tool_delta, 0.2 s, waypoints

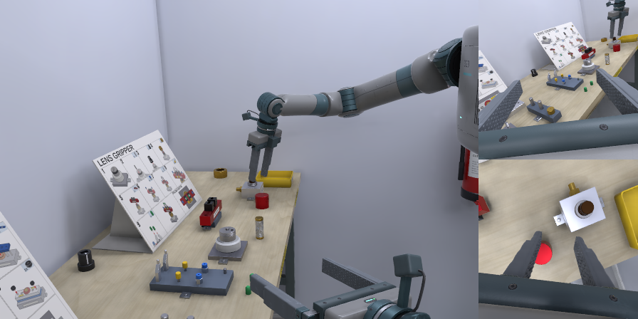R 46 449 1465, -18 97 17, 66 -1 75, 56. L 71 352 608, -51 7 86, 86 11 50, 128. Base. Camera 551, -1 26 97, 100 5 0

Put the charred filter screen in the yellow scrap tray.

R535528509499532502500 L500500500500500500500 B500500500
